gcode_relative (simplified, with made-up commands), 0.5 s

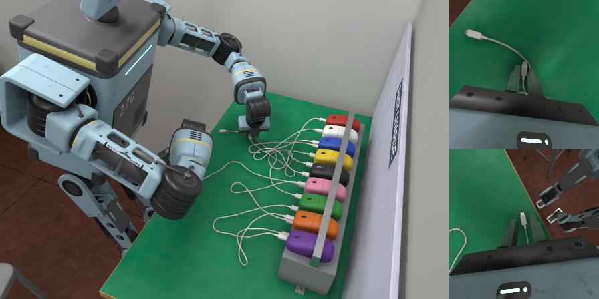R 237 -83 35, -17 -37 -91, -91 42 0, 25. L 414 273 20, -14 39 -91, 93 36 1, 16. Base. Camera 555 -798 917, -16 72 -67, 97 24 3

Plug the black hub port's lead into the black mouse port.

T2 G91 G1 X0.0 Y0.1 Z-4.9 A0.0 B0.0 C0.5 S16.2
